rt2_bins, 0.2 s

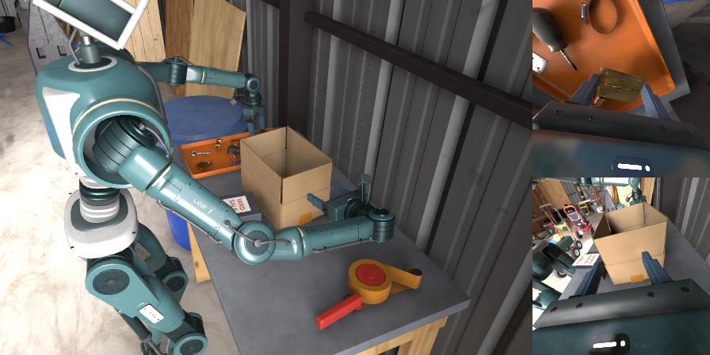R 515 -216 971, -13 97 -19, 99 13 -1, 70. L 582 421 841, 9 -6 -99, 77 64 3, 75. Base. Camera 41 -947 1609, 32 76 -56, 92 -39 -1

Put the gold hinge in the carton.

0 128 128 128 128 128 128 93 122 101 163 132 129 111 105 128 128 128
